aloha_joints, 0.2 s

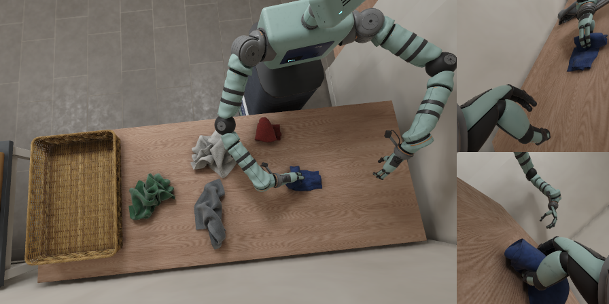R joints 54 40 -44 64 145 -66 -66, 576 -103 20, 7 51 -86, 12 85 52, 17, tips 13 28 103, 18 57 105, 4 58 105. L joints 84 66 -74 88 104 -55 21, 618 214 141, -1 0 -100, -82 57 0, 45, tips 12 -10 105, 18 -68 105, 3 -68 105. Torso joints 211. Base. Camera 620 -420 1186, -19 3 -98, 22 98 -1
[1.469, 1.152, -1.283, 1.528, 1.816, -0.959, 0.364, 0.56, 0.012, -0.010, 0.105, 0.018, -0.068, 0.105, 0.003, -0.068, 0.105, 0.942, 0.698, -0.767, 1.117, 2.535, -1.148, -1.157, 0.21, 0.013, 0.028, 0.103, 0.018, 0.057, 0.105, 0.004, 0.058, 0.105, 0.211, 0.000, 0.000, 0.000]

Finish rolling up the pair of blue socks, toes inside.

[1.467, 1.150, -1.284, 1.525, 1.815, -0.957, 0.362, 0.56, 0.012, -0.010, 0.105, 0.018, -0.068, 0.105, 0.003, -0.068, 0.105, 0.914, 0.667, -0.707, 1.090, 2.535, -1.188, -1.172, 0.02, 0.013, 0.033, 0.102, 0.017, 0.053, 0.104, 0.004, 0.056, 0.104, 0.212, 0.000, 0.000, 0.000]
